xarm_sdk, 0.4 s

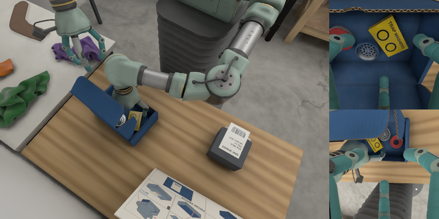R 547 -127 277, 24 31 -92, -56 -73 -40, 68, tips 0 -42 147, 36 21 147, -36 21 147. L 558 5 82, 11 1 -99, -47 88 -4, 98, tips 0 57 147, 50 -29 146, -49 -28 147. Base. Camera 710 298 731, -33 -26 -90, -60 80 -1
right.set_servo_cartesian([547.3, -127.3, 277.3, -156.7, 0.0, -37.8])
right.set_gripper_position(408)
right.move_thumb(0.0, -42.2, 146.6)
right.move_index(36.3, 21.3, 146.9)
right.move_middle(-36.3, 21.4, 146.9)
left.set_servo_cartesian([558.3, 4.9, 81.6, -177.5, 5.8, -151.6])
left.set_gripper_position(588)
left.move_thumb(0.0, 57.1, 146.8)
left.move_index(49.9, -28.5, 146.5)
left.move_middle(-49.2, -28.5, 146.9)
base.move(0.0, 0.0, 0.0)

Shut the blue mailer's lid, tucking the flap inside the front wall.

right.set_servo_cartesian([580.6, -100.5, 298.6, -164.0, -5.8, -35.9])
right.move_index(36.3, 21.2, 146.8)
right.move_middle(-36.3, 21.5, 146.9)
left.set_servo_cartesian([487.9, 17.0, 116.2, -177.6, 5.7, -152.0])
left.move_thumb(0.0, 57.3, 146.7)
left.move_index(50.0, -28.8, 146.6)
left.move_middle(-49.5, -28.6, 146.9)
base.move(0.1, 0.2, 0.0)
